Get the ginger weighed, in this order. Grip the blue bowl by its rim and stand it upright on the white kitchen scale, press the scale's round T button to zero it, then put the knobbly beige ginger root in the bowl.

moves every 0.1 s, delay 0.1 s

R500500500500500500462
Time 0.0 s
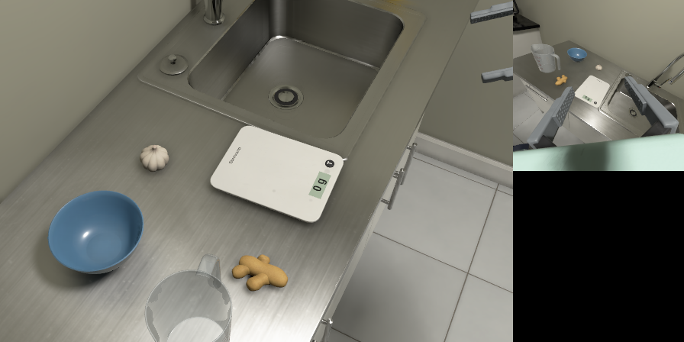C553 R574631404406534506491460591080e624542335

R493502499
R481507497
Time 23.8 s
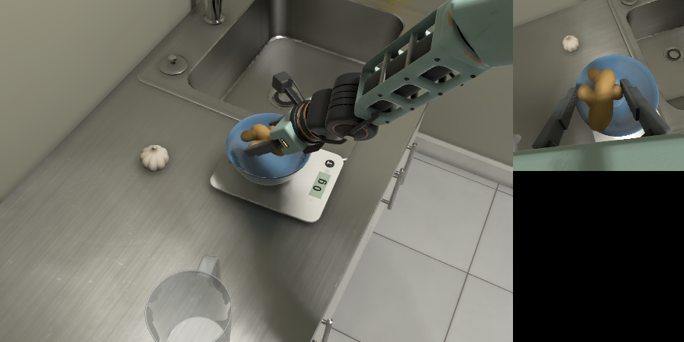C553 R499689415446574540559500580064e571570348

R501512514
hold
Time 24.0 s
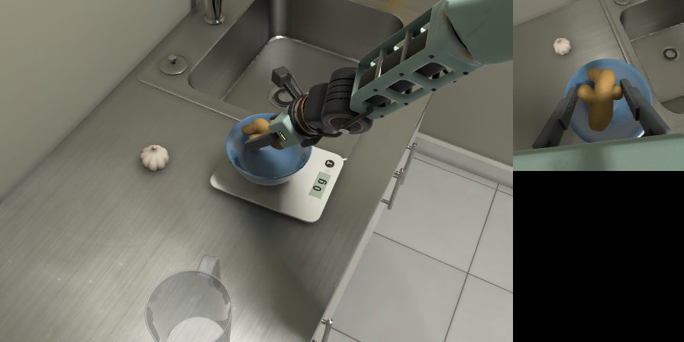C553 R499692418447574540560500580064e571572349

hold
hold
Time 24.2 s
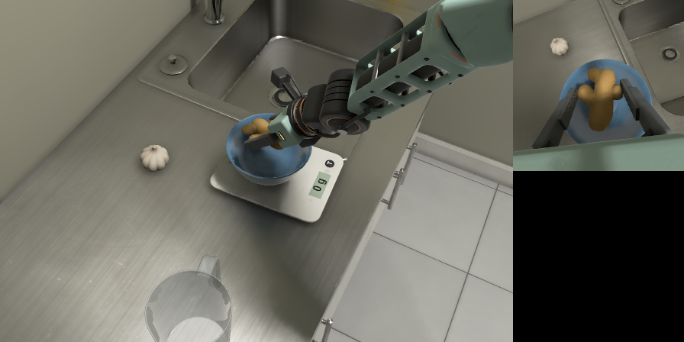C553 R499693418447574541561500580064e570574350

R501510500
R500520499
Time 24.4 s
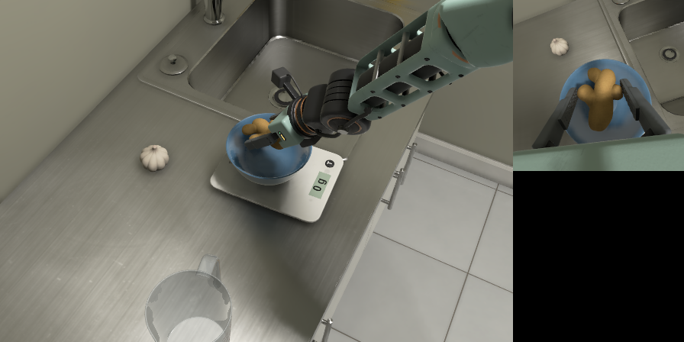C553 R499693419447574541561500579064e570574350

R500528499
R499527499
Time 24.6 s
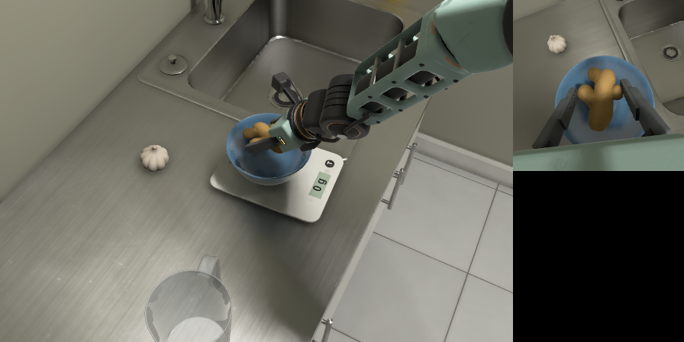C553 R499697419447574541561500579064e568575350

R500523500
R501518500
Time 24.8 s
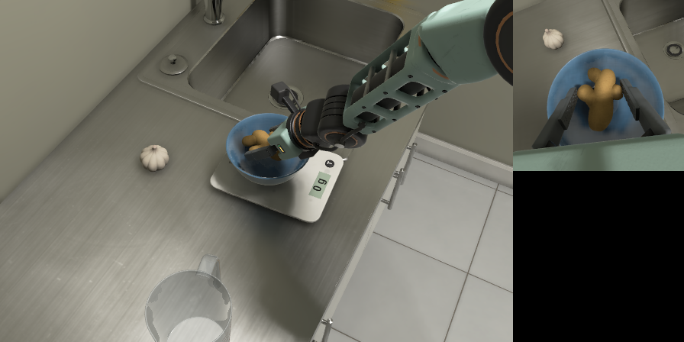C553 R499702418447574541561500579064e565580351

hold
hold
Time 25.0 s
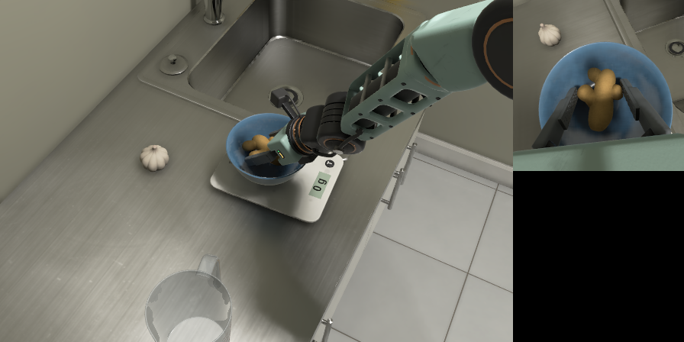C553 R499705419447574541561500580064e563582351

R500500499
hold
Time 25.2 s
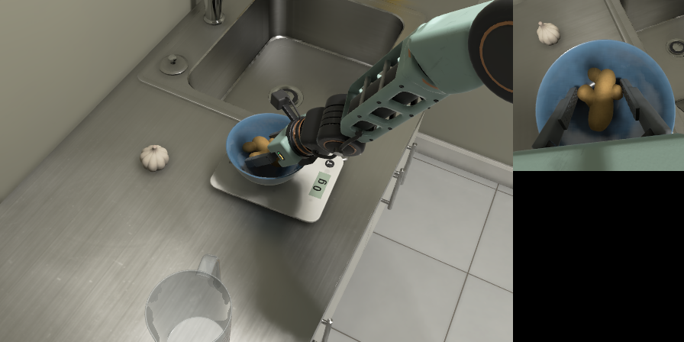C553 R499705419447574541561500580064e563582351

hold
hold
